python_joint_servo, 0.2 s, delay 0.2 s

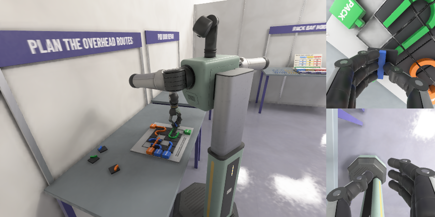R joints 102 99 -118 130 -82 -12 -110, 278 -458 963, -4 -4 -100, -62 -78 5, 26, tips 0 -23 145, 23 21 146, 0 21 146, -23 21 146. L joints 83 15 -111 116 -69 -16 83, 353 23 899, -1 -4 -100, 26 97 -4, 6, tips 0 13 144, 23 -11 146, 0 -10 147, -23 -11 146. Torso joints 836. Base. Camera -557 706 1550, 77 -48 -41, -55 -83 -6
right.servo_j([1.783, 1.720, -2.055, 2.276, -1.430, -0.218, -1.915])
right.gripper.move(0.026)
right.move_thumb(0.000, -0.023, 0.145)
right.move_index(0.023, 0.021, 0.146)
right.move_middle(0.000, 0.021, 0.146)
right.move_ring(-0.023, 0.021, 0.146)
left.servo_j([1.448, 0.269, -1.934, 2.019, -1.212, -0.280, 1.454])
left.gripper.move(0.006)
left.move_thumb(0.000, 0.013, 0.144)
left.move_index(0.023, -0.011, 0.146)
left.move_middle(0.000, -0.010, 0.147)
left.move_ring(-0.023, -0.011, 0.146)
torso.move(0.836)
base.move(0.000, 0.000, 0.000)

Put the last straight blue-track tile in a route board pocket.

right.servo_j([1.782, 1.720, -2.057, 2.274, -1.428, -0.219, -1.917])
right.move_middle(0.000, 0.021, 0.147)
left.servo_j([1.403, 0.554, -1.987, 2.310, -1.235, -0.459, 1.924])
left.gripper.move(0.000)
left.move_thumb(0.000, -0.008, 0.133)
left.move_index(0.023, 0.001, 0.141)
left.move_middle(0.000, 0.004, 0.141)
left.move_ring(-0.023, 0.000, 0.141)
